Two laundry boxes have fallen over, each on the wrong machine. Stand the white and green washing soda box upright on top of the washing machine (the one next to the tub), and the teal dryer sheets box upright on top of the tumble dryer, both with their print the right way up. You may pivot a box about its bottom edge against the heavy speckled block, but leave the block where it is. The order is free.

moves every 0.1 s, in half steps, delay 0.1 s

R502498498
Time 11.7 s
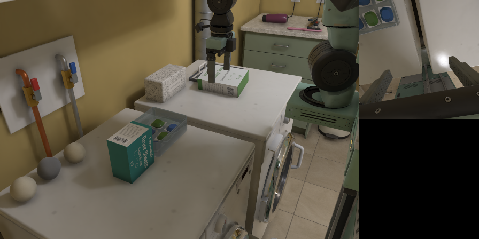C531 R532591479500600500550500586110e594479455

R506494509498500502500
R511488528496500503500
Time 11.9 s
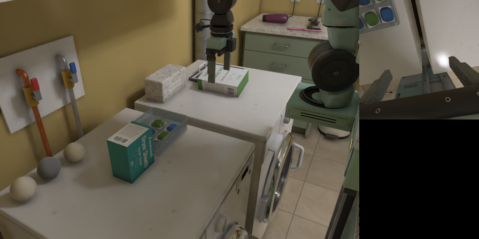C531 R533591479500600500550500587110e594479455

R518480552493502505500
R525472571491502508500
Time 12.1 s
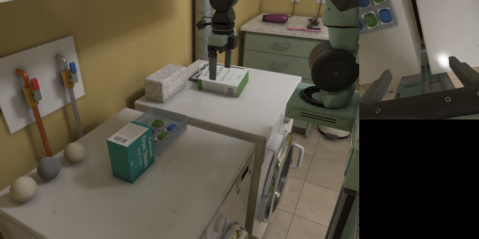C531 R535589485498600497551504586110e596479456

R530468584490502510500
R533468591488502510500
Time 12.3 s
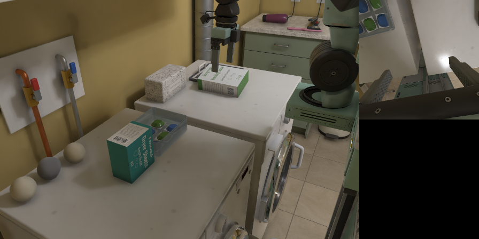C531 R538586494494600493551509586110e598478457

R532472594488502512500
R532476594486502513500
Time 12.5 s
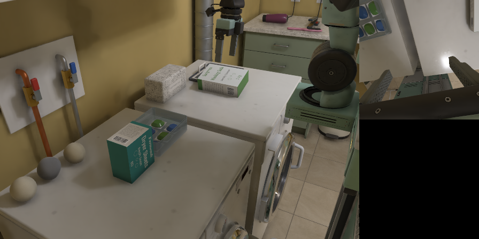C531 R541583504489599488551516585110e598479459

R534480593484504513500
R534488593483504515500
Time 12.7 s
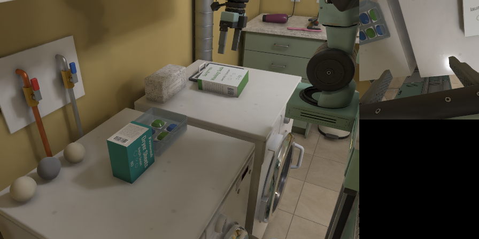C531 R545581514484597482551523583110e595480463

R532498596481504518500
R532506596479504520500
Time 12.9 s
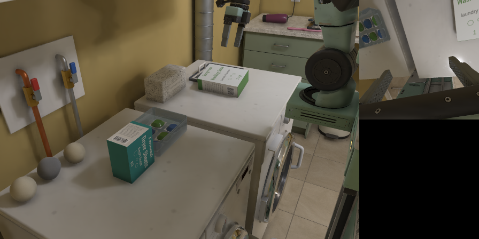C531 R548580524478594476550533580110e590482471

R531514590476504523500
R529522588474504523500
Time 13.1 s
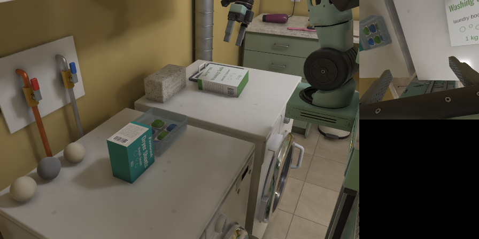C531 R551582534470590468548544576110e586486481

R528530582474506523500
R525534579474506525500
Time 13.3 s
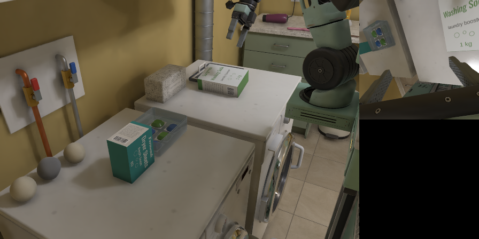C531 R554585544462583460546555570110e583492494

R524538573474506525500
R523540571474506525500
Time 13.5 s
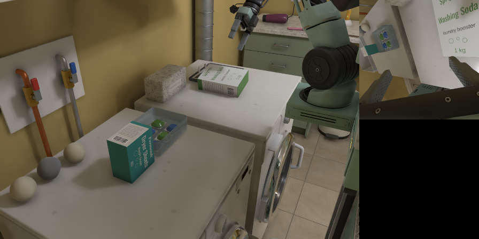C531 R557589552453575453541566563110e583500507

R523540569474506525500
R523542569472506526500
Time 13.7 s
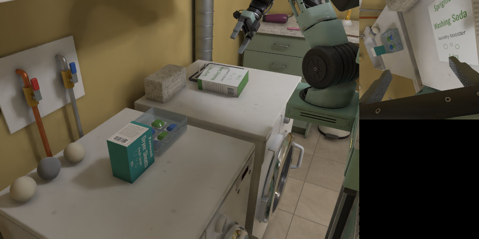C531 R559593560446565447536575556110e586509518

R523542567474504523500
R522542563476504523500
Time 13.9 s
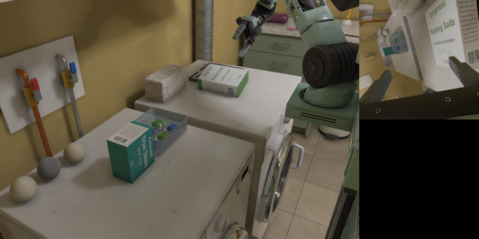C531 R562598567440554442530583547110e590521529

R515542546479504520500e557594563
R508540523486504513500e552566541
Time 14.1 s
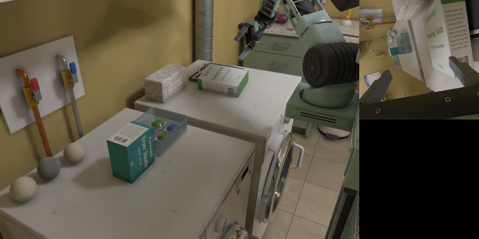C531 R564603573435545438524589540110e596532536

R503526507493504505500e532534518
R500510500498502502500e511512506
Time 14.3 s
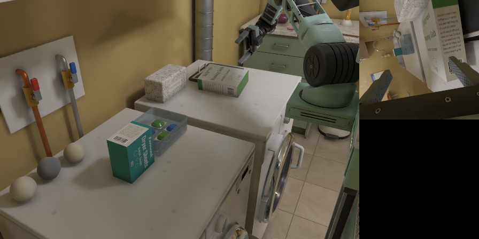C531 R564606574433541438522591536110e600537539

hold
hold
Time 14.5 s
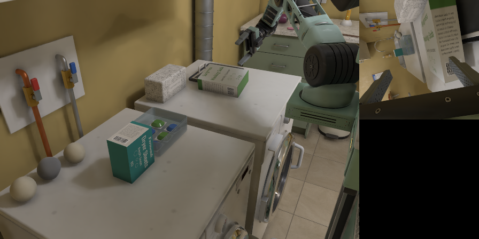C531 R564607574433541438521591536110e600537539

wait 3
R499496494
hold
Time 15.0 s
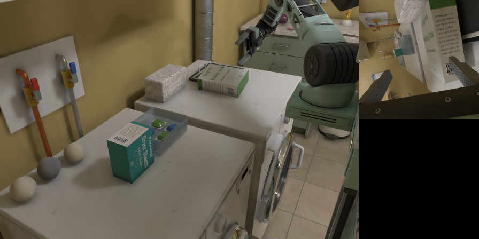C531 R564607574433541438521591536110e600536539

hold
hold
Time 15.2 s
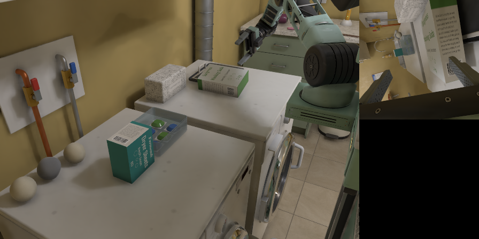C531 R564606574433541438521591537110e600536538

R501514494
R500532490500498500500
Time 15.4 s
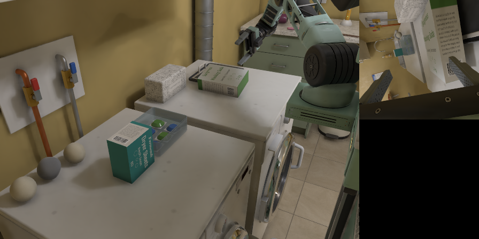C531 R564607574433541438522591537110e600536539

R498552490
R498562490
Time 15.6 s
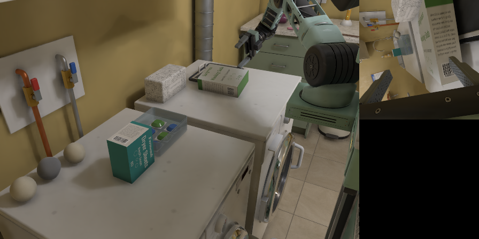C531 R564613573434541437521591537110e600540540

R495560487
R490550479
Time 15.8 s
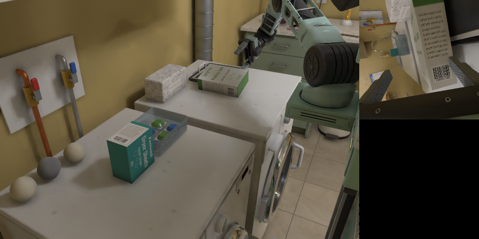C531 R563620572434541437521591536110e599543541

R485534472
R484522468
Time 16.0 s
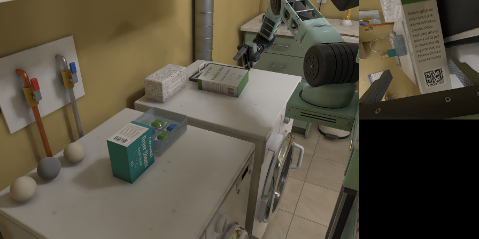C531 R562624569434541437521591536110e598544541

R486512470
R487510474
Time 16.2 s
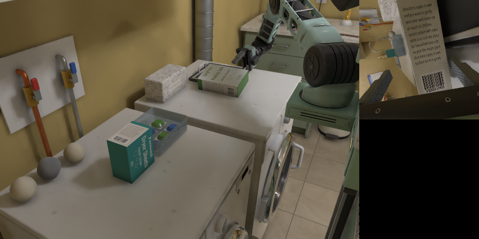C531 R560626566434541437521591537110e597543541

R491504483
R497500493
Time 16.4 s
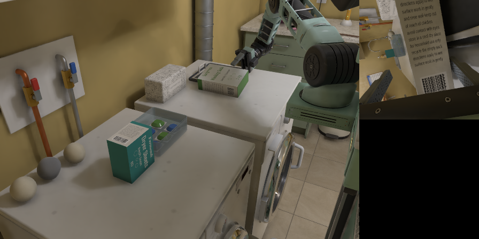C531 R559627564434541437521591537110e597543541

hold
R502498498500500500460
R502498498500500500460
R502498498500500500460
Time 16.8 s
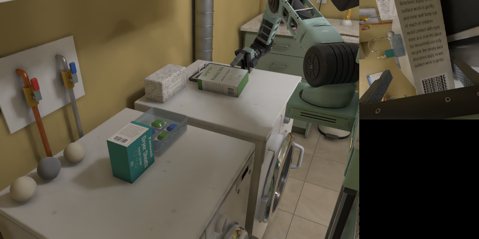C531 R559627564434541437521591537110e597542541

hold
R499496496500500500462
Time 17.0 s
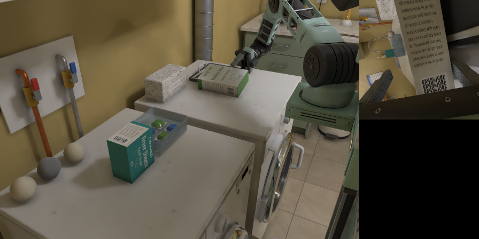C531 R559627564434541437521591537093e597543541

hold
hold
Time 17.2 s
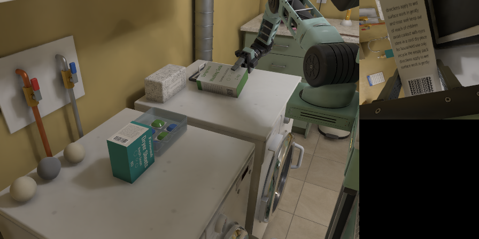C531 R559627564434541437521591536061e597542541

hold
R499494496
R497486493507500497500
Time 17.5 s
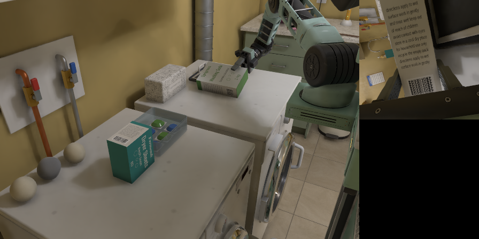C531 R559627564434541437521591536062e597542541

R494476489515500493500
R491470483524500487500
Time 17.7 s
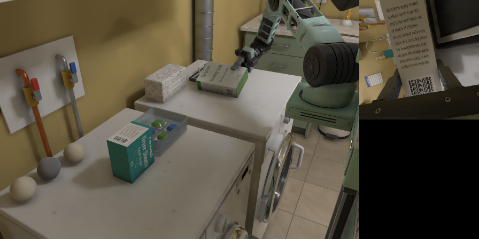C531 R558625563435546440524588541061e595537538

R490468478530500484500e467416453
R489470474533500482500
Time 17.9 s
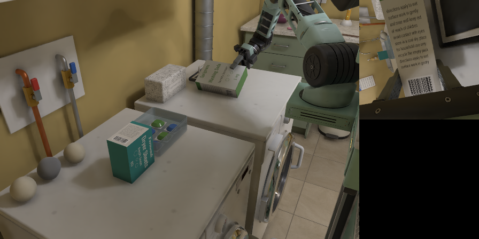C531 R557623562437553443528583548060e594533536

R487474474533500480500
R487478472533500480500
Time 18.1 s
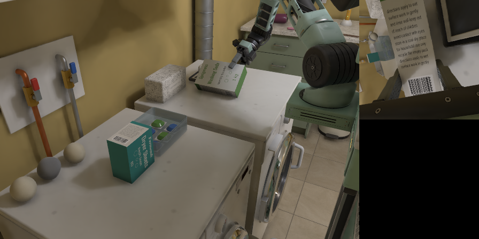C531 R555620558442567453535572560060e588519527

R487480472533500480500
R486482470533500480500
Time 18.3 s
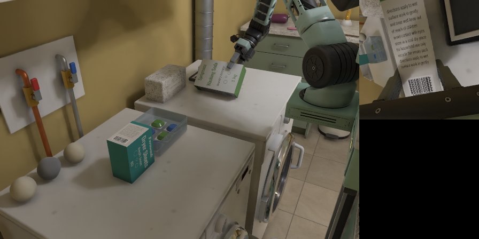C531 R553618555448576462540561568060e585511519

R486486470533500482500
R486488468533500482500
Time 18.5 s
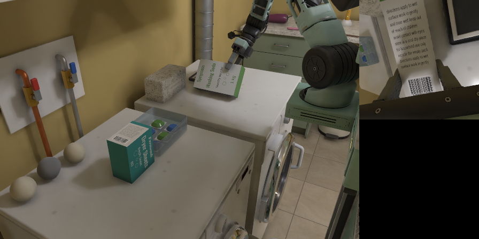C531 R552617552454584472544549575060e583504512

R486490468533498482500
R486492468533498482500
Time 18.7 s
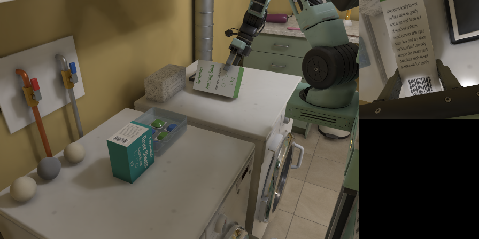C531 R550616549460590484547535581060e581498504

R484494468531498482500
R484498466531500482500
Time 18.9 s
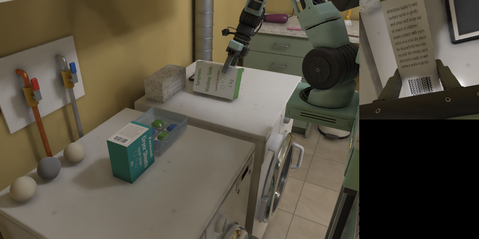C531 R548616546467594495549521584060e579494496

R484500468527498483500
R487500474520498488500
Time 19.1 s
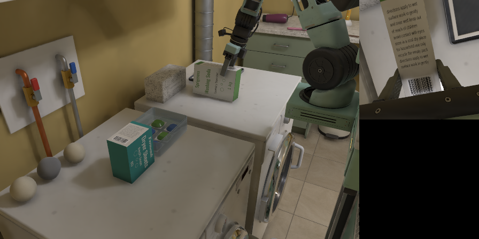C531 R546617543474596507551508586060e577492490

R490502481513498492520
R494500489506498497500
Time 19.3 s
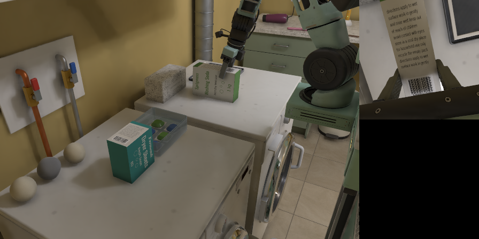C531 R545617541478597513551500586060e575491487

hold
R499498496
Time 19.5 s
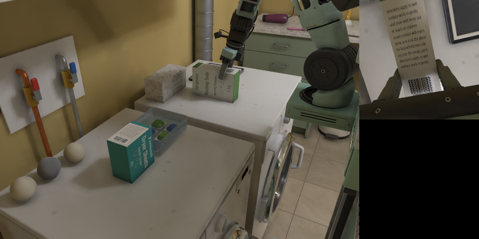C531 R545617541478597514551499586060e575491486

hold
hold
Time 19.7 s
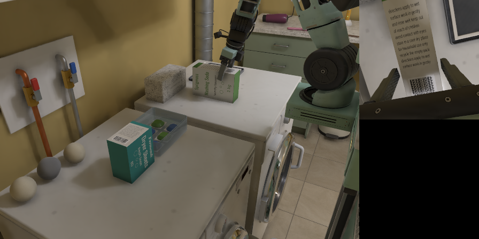C531 R545617541478597513550500586080e575491486

R500500498
R491508504497500494500
